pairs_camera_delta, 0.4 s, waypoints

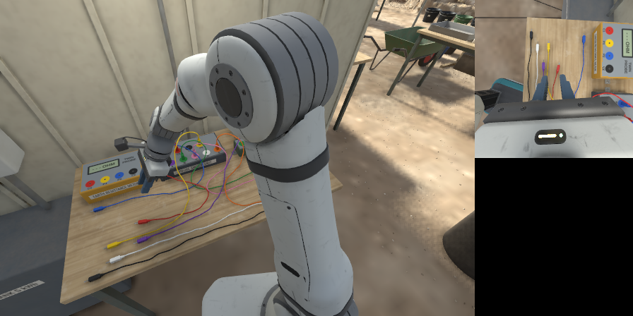R -274 79 625, -47 73 49, -50 -68 54, 24. Base. Camera 732, 0 -69 -72

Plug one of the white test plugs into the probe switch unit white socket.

position x=-37 y=+88 z=-13 rotation rx=-8.9 ry=-7.4 rz=+10.9 | base forward=+0 left=+0 turn_left=+0.0
